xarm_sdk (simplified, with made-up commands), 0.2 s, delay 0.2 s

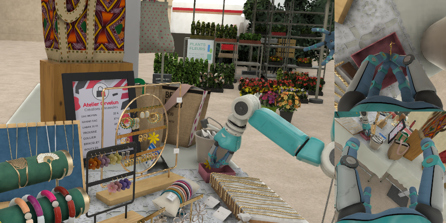R 402 -115 400, 13 94 -30, 95 -20 -22, 126, tips 0 -73 123, 72 0 123, 0 72 123, -72 0 123. L 290 542 40, 38 12 -92, 92 -16 36, 0, tips 0 8 124, 8 0 124, 0 -5 122, -5 0 123. Camera -587 1422 460, 77 -60 -21, -60 -80 5
right.set_servo_cartesian([402.2, -114.5, 400.3, -143.8, -67.9, 43.9])
right.set_gripper_position(850)
right.move_thumb(0.0, -72.5, 123.2)
right.move_index(72.4, 0.0, 123.3)
right.move_middle(0.0, 72.4, 123.3)
right.move_ring(-72.4, 0.0, 123.3)
left.set_servo_cartesian([290.3, 541.6, 40.3, 158.6, -10.0, 84.1])
left.set_gripper_position(0)
left.move_thumb(0.0, 7.9, 123.6)
left.move_index(8.1, 0.0, 123.8)
left.move_middle(0.0, -4.7, 121.9)
left.move_ring(-4.9, 0.0, 122.7)

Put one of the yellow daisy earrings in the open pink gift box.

right.set_servo_cartesian([402.3, -114.6, 400.3, -143.8, -67.9, 43.9])
left.set_servo_cartesian([290.5, 541.5, 31.9, 158.5, -10.0, 84.1])
left.move_thumb(0.0, 0.7, 119.4)
left.move_index(-3.0, 0.0, 117.7)
left.move_middle(0.0, 2.3, 117.9)
left.move_ring(3.9, 0.0, 117.8)
